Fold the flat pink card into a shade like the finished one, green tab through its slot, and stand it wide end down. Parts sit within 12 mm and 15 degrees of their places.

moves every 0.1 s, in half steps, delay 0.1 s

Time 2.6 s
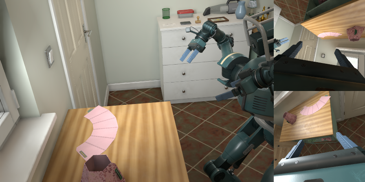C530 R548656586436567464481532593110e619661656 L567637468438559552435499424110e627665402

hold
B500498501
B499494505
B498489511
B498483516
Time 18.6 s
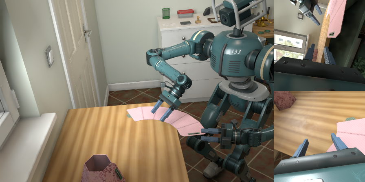C530 R506704531434566465454501589077e508661617 L553707496402499522499600500032e663728529

R498500482 L499500480 B493493501
R498500484 L499500483 B494494500
R498500484 L497502486 B495494500
R499500487 L499500487 B495495500
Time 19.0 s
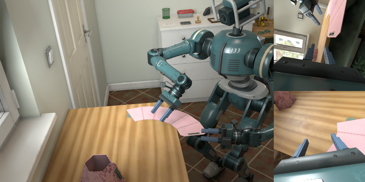C530 R506704530434566465454501589077e510661618 L553707496402499521499600500032e662727532

R498500492 L499500490 B496496501
R500500493 L500500493 B497498501
L499500494 B499499500
R499500497 B499499500
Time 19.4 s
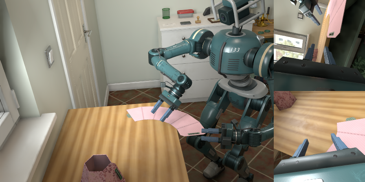C530 R506704530434566465454501589077e511661618 L553707496402499521499600500032e662727533

hold
L500500500
hold
hold
hold
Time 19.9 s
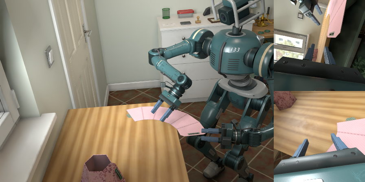C530 R506704531434566465454501589077e511661618 L553707496402499521499600500032e661727533

R501498503500494500497 L508506505500492500500
R502496504500488500489 L517512514500484500500
R502492508501478498500 L526518522500476500500
R501490510501470498491 L531522525500468500500
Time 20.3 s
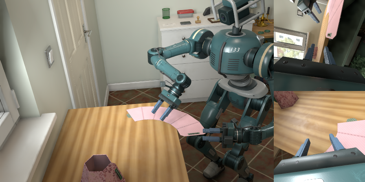C530 R507703531437567461448501585066e510661620 L556709498401499513499600500032e665728536

R502488511501466498500 L534522529502466501500
R504488512501464498491 L534522529502466501500e539514587
R506488513501462498500 L521520530500472500500e520512582
R505488515501462498491 L504514534500478500500
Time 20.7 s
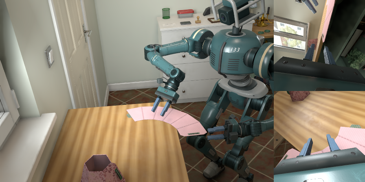C530 R507700534452568444425501566048e504659635 L564715505401500485500600500032e676732558

R503488514503464499500 L477508540
R503486514504464498496 L453504543500498500492
R498480518504466498500 L447502542
R491472521504468498500 L453500539500500500487
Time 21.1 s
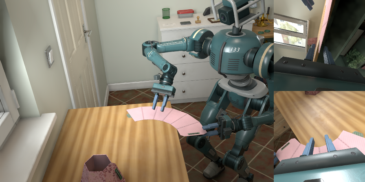C530 R508697538470569435410501543035e502656646 L556716514402500480500600501024e669735568

R489472517504474498500 L464498529
R491478511504484498500 L475500520
R497490505501492498500 L488502511
hold
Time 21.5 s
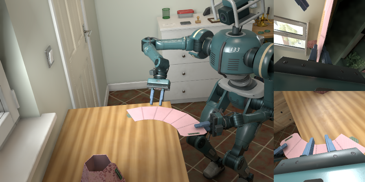C530 R506692540480571433405501530035e502654651 L550716518402500480500600501015e663736572

L500500500
R500500500 L501500498500500500484
hold
hold
